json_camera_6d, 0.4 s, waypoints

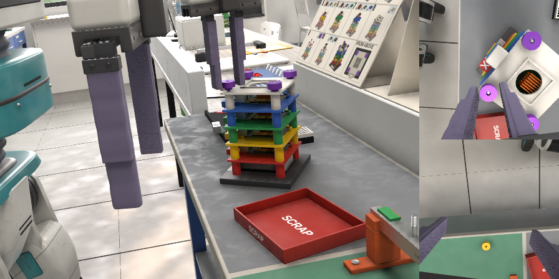R -68 25 508, 11 95 30, 4 -31 95, 128. L 33 -106 924, 10 95 30, 92 -21 33, 33. Base. Camera 379, -11 -95 -30
{"right": {"position": [-0.068, 0.025, 0.508], "rotation": [-0.993, 0.088, 0.074, 0.043, -0.310, 0.950], "gripper": 0.128}, "left": {"position": [0.033, -0.106, 0.924], "rotation": [-0.380, -0.242, 0.893, 0.919, -0.208, 0.335], "gripper": 0.033}, "base": [0.000, 0.000, 0.000]}

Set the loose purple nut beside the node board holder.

{"right": {"position": [-0.068, 0.025, 0.508], "rotation": [-0.993, 0.087, 0.074, 0.043, -0.310, 0.950], "gripper": 0.128}, "left": {"position": [0.032, -0.106, 0.924], "rotation": [0.515, -0.314, 0.797, 0.850, 0.071, -0.522], "gripper": 0.033}, "base": [0.000, 0.000, 0.000]}
